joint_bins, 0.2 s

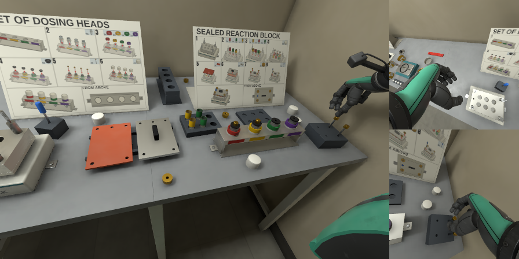R joints 53 124 -55 97 95 -44 34, 376 -682 121, 1 0 -100, 71 -70 1, 25, tips 15 27 125, 23 67 126, 7 67 125, -10 40 66, -21 40 59. L joints 130 50 -79 59 84 -98 45, 615 380 337, -5 -36 -93, -84 -48 23, 44, tips 15 -17 124, 21 -76 125, 4 -76 125, -12 -76 122, -28 -78 110. Torso joints 163. Base. Head -26 30. Camera 182 -40 390, 64 -38 -67, -43 -90 10

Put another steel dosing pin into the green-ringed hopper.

122 123 128 116 124 126 140 67 128 128 128 128 128 128 128 128 128 128 128 128 128 128 128 128 128 128 128 128 128 128 116 128 128 128 128 128 128 128 128 128 128 128 128 128 128 128 128 128 128 128 128 128
